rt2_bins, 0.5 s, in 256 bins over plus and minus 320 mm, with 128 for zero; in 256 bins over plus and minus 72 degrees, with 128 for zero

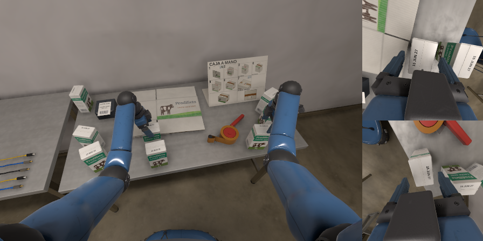R 619 -434 205, 0 0 -100, 100 -3 0, 78. L 621 163 171, 6 -27 -96, -97 -24 0, 90. Base. Head 0 52. Camera 106 0 880, 62 0 -78, 0 -100 0

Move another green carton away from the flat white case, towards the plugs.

0 128 128 128 128 128 128 45 128 128 123 128 128 128 119 128 128 128 128 128
